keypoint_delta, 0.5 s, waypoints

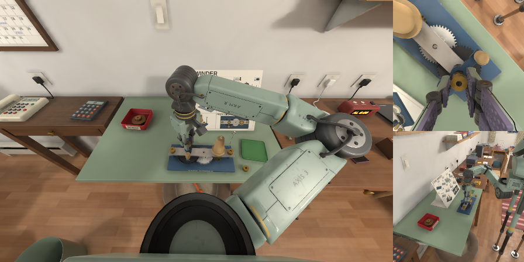R -34 416 306, 0 100 0, -72 0 -69, 22. Base. Head 1 49. Camera 542, 0 75 66, 100 0 0

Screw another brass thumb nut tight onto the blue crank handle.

R500506500495500496505499505 E500500
